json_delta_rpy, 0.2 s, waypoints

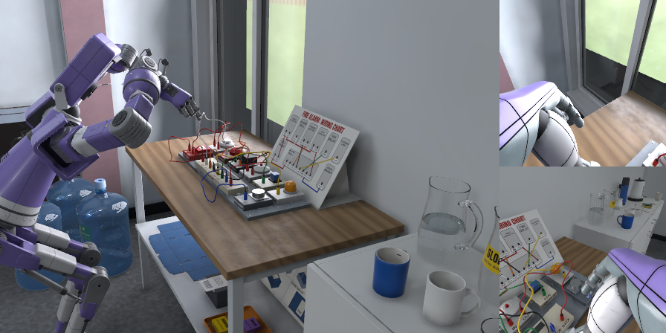R 499 -265 1107, 49 20 -85, 34 -94 -3, 34, tips 15 13 124, 15 80 125, 6 44 74, -10 40 66. L 517 181 1107, 49 -18 -85, -34 -94 1, 34, tips 15 -13 124, 15 -80 125, 6 -43 74, -10 -40 66. Base. Camera -52 -1826 1552, 42 84 -36, 90 -44 1

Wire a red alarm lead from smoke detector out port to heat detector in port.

{"done": true}
